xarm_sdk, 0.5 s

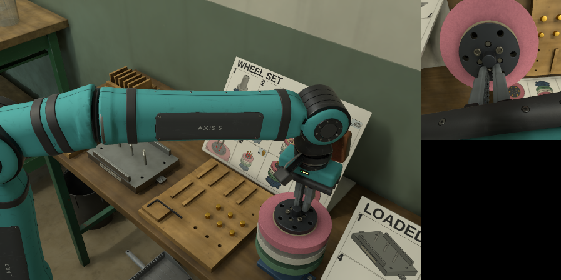R 398 -523 1010, 1 0 -100, 15 99 0, 8. Base. Camera -211 -608 1644, 70 34 -62, 44 -90 0
arm.set_servo_cartesian([397.7, -523.0, 1009.9, -179.9, 0.5, 171.3])
arm.set_gripper_position(59)
base.move(0.0, 0.0, 0.0)

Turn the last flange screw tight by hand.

arm.set_servo_cartesian([395.7, -525.2, 1010.5, -180.0, 0.2, 137.3])
arm.set_gripper_position(175)
base.move(0.1, 0.2, 0.0)
